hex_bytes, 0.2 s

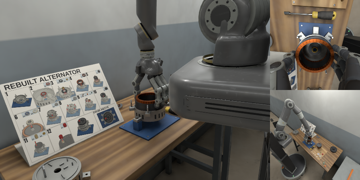R 41 315 832, 0 100 0, 73 0 -69, 119, tips 0 -73 176, 30 63 179, 0 70 178, -30 63 178. Base. Camera 433, -2 31 95, 100 7 0

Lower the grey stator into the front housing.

7FA7FA830800800800505800800800800800800800800800800800800800800800
